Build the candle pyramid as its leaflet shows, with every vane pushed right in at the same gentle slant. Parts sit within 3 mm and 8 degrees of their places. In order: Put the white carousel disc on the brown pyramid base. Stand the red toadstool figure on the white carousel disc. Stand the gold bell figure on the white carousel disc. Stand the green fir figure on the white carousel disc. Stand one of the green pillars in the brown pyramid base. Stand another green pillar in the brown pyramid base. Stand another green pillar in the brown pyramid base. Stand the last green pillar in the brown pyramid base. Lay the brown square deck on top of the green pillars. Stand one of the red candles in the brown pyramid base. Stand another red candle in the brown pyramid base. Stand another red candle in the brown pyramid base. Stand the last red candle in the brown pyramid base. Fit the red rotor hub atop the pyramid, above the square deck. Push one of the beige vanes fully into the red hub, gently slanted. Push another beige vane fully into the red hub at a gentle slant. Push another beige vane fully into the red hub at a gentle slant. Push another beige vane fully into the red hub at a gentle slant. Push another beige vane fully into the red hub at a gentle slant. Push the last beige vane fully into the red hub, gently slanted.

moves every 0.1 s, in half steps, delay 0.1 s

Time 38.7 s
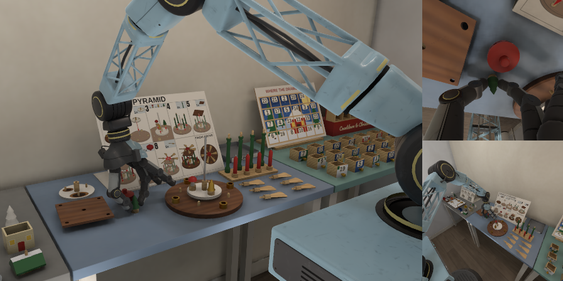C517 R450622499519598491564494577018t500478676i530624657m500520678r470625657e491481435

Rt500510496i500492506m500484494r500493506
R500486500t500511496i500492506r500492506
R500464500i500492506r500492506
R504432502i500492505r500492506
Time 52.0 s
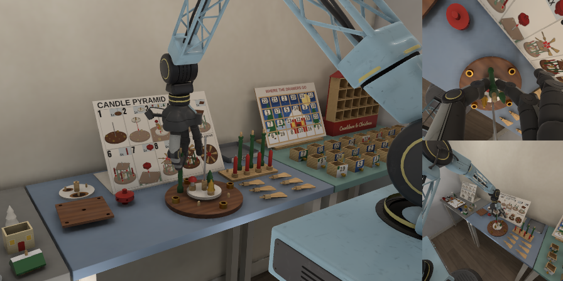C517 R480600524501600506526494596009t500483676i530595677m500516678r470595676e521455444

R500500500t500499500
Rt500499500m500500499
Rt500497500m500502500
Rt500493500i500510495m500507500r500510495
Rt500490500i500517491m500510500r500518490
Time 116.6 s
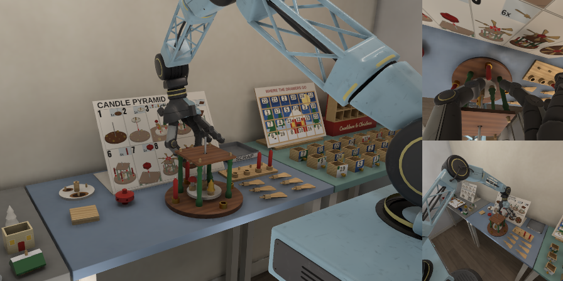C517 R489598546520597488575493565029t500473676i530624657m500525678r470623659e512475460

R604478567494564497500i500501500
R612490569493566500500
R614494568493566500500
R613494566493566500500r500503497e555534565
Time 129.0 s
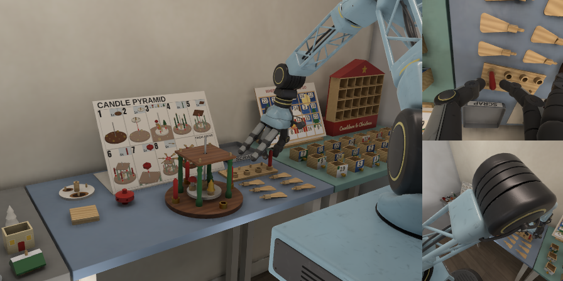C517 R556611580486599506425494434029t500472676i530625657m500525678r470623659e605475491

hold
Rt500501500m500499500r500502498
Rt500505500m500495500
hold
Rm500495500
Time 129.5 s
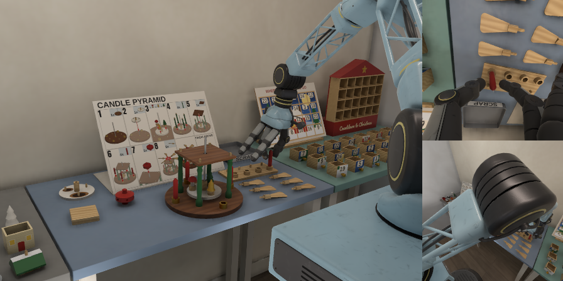C517 R556611580486599507425494434026t500474676i530625657m500523678r470622659e605475491

Rt500504500m500495500
Rt500504500m500495500
Rt500504500m500495500
Rt500504500m500495500
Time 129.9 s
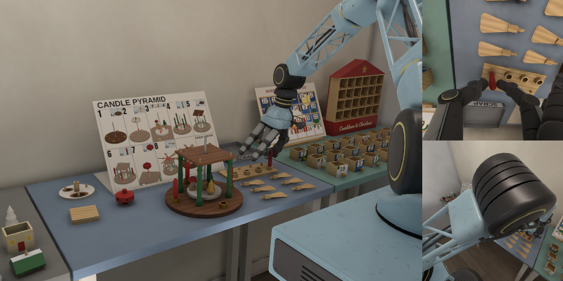C517 R556611580486599507425494434014t500479676i530625657m500516678r470622660e605475491

Rt500504500m500495500
Rt500502499m500496498
Rt500506497i500496503m500489495r500499500
Rt500510496i500492507m500483492r500495504
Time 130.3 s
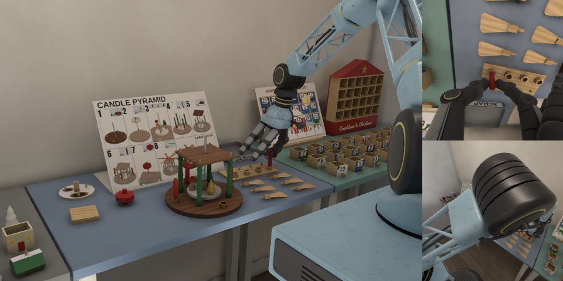C517 R556611580486599507425494434009t500481676i530624658m500514678r470621660e605475491

R500496500r500493506
R500480500t500511496i500492506r500494505
R499456498i500492506m500484493r500495503
R496428493i500492506r500496503
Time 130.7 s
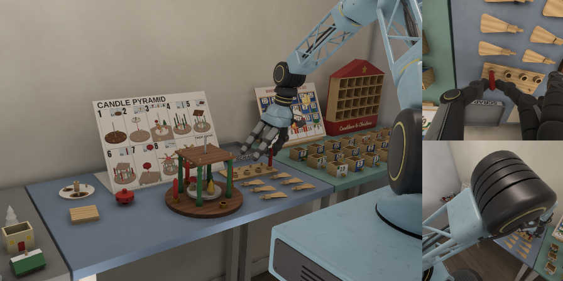C517 R556608580486599507425494434008t500482675i530615665m500513678r470612667e605475491

R491410484i500492505r500498501
R479402461500498500500
R465404437
R452422414500496500500i500495503r500497502
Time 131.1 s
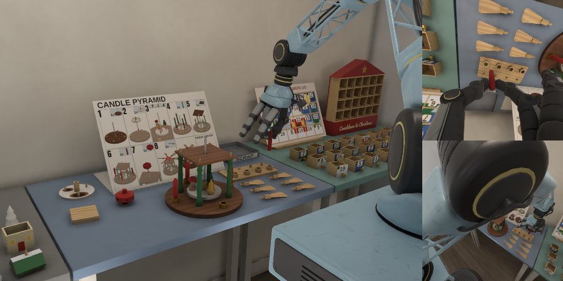C517 R552587572486599507426494433008t500482675i530605671m500513678r470608670e604459479

R444442401498494501500i500494503r500495503
R441460391497494499500
R438470390497494499500
R437474389498494501500i500496501r500498501
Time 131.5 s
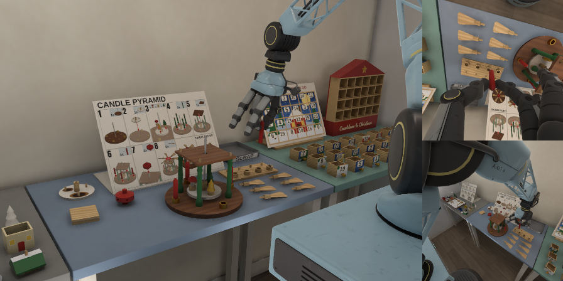C517 R539577549486599507429495430008t500482675i530599674m500513678r470603673e599445464

R437474389498494501500
R438474386498494501500i500496502r500498501
R436476387498494501500
R439480392497494499500
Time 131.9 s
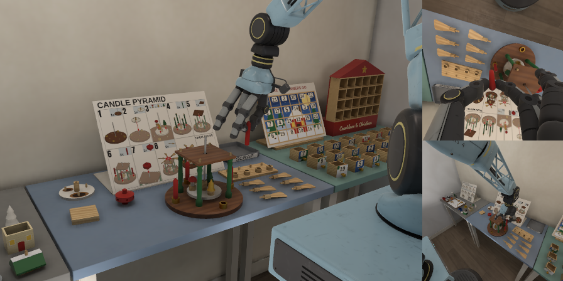C517 R526572525486599507431495427008t500482675i530595676m500513678r470602674e593435448

R441488395497494499500r500498501
R444510405497496502500
R454530418497496502500
R467552440498496501500
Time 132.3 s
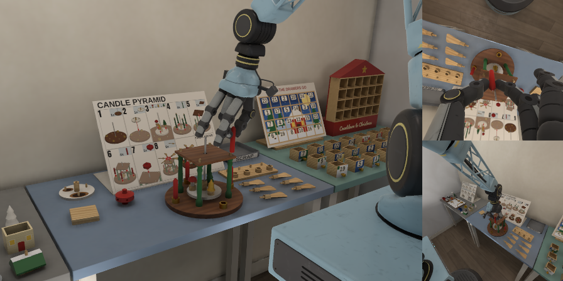C517 R515574505485599505434494425008t500482675i530595677m500513678r470600674e587430440

R479568464
R490574483r500498501
R497572495
R501570497
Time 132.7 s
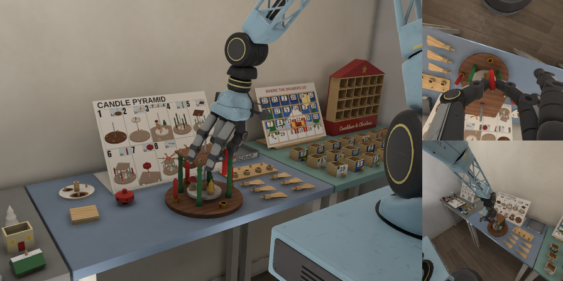C517 R512587500485599505435494425008t500482675i530594677m500513678r470599675e584433446

R500568500
R500562500
R500552500
R502530499
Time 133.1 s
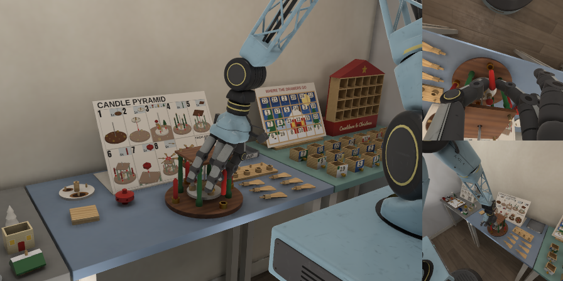C517 R512602500485599504435493425008t500482675i530594677m500513678r470598675e578441458

hold
hold
hold
R498510501501498497500
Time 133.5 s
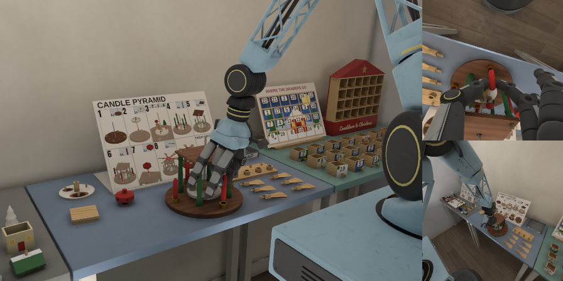C517 R512603499485599505435493425008t500482675i530594677m500513678r470598675e577441458

R499518503
R499520503501500497500
R501514502
R501508497
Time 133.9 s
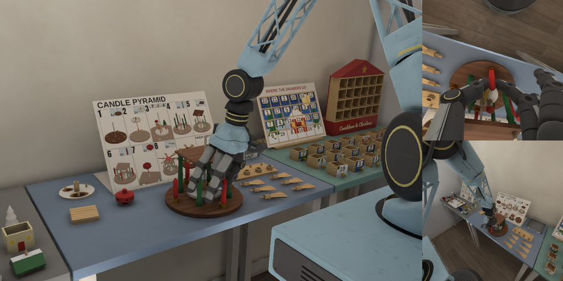C517 R512607500486599505435495424008t500482675i530594677m500513678r470598675e574443460

hold
hold
hold
R501510502501500502500
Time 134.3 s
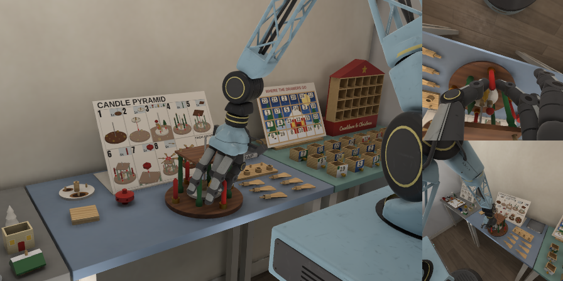C517 R512607500486599505435495424008t500482675i530594677m500513678r470598675e573443460

R501518502
R500514500
hold
hold
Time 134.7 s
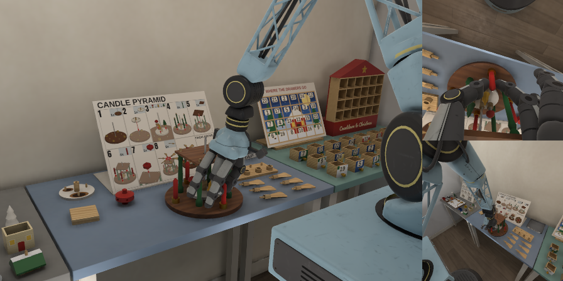C517 R512609500486599505435495424008t500482675i530594677m500513677r470598675e573444462

hold
Rt500508497m500488495
Rt500503499m500496498
Rt500499500m500501500
hold
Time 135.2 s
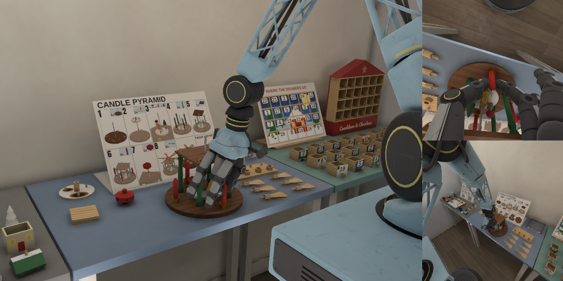C517 R512609500486599505435495424009t500482675i530594677m500514678r470598675e573444461

Rt500499500
Rt500499500m500500499
Rt500497500m500502500
Rt500492500i500510495m500509500r500509495
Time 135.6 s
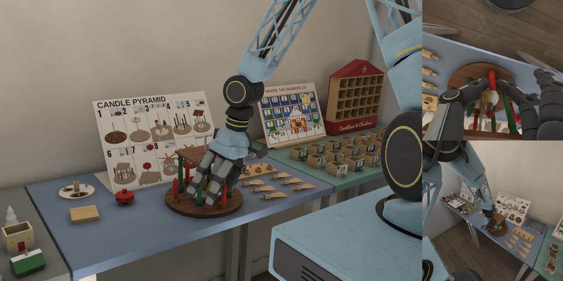C517 R512610500486599505435495424013t500480675i530594677m500516677r470598675e573444462

Rt500488500i500517491m500512500r500515491
Rt500487500i500523486m500513500r500516490
Rt500488500i500519487m500512500r500513490
Rt500488500m500512500r500511491
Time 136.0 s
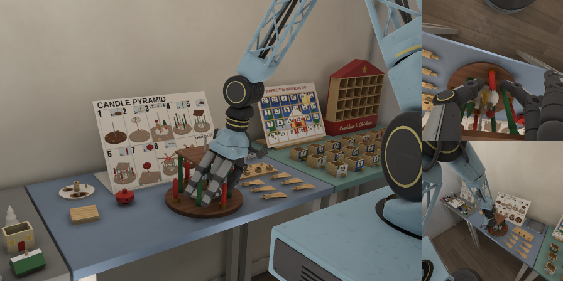C517 R512610500486599505435495424036t500468676i530614666m500528678r470613666e573444462

Rt500488500i500507494m500512500r500509492
Rt500488500m500512500r500507495
Ri500503497
Rt500495500
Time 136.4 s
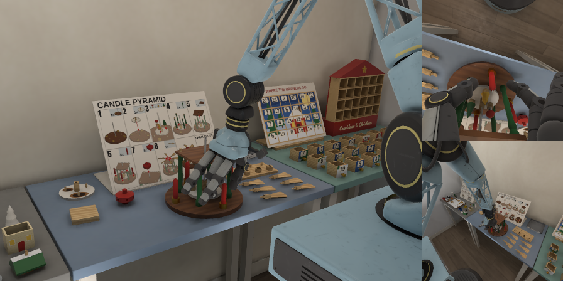C517 R512610500486599505435495424063t500455676i530623658m500542678r470624657e573444462

Rt500498500
Ri500503497
R500496500i500504496
R504474500
R508446498
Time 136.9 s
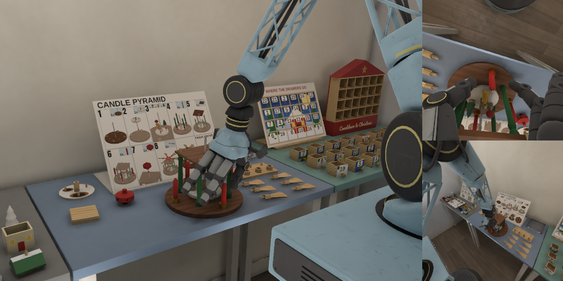C517 R512609500486599505435495424069t500452676i530622660m500545678r470624657e574443460

R506416494500498500500
R494398494499494498500
R463398496498486497500
R427410499497476495500
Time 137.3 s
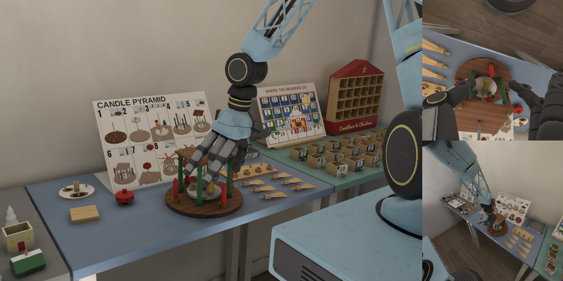C517 R512590499486599506437496422069t500452676i530622660m500545678r470624657e581435448

R398436500496470493500
R382460500496466493500
R375480501496464493500
R373488500498464492500
